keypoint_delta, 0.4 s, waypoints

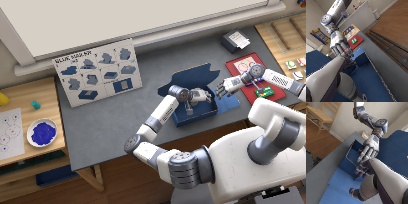R 385 1276 687, -20 98 -5, -94 -21 -26, 41, tips 14 19 125, 21 75 125, 4 75 125, -13 76 122, -27 78 109. L 246 1282 639, 15 99 5, -93 16 -32, 96, tips 15 12 123, 21 -106 124, 4 -104 126, -13 -107 122, -28 -103 103. Base. Camera 1349, 0 89 46, 100 0 0

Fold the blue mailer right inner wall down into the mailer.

R564490526492501497485493498t500500500i499500500m500500500r501500500l500499500 L554525519530508511524480509t500500500i500499500m500498499r500500500l500499499 B500500500
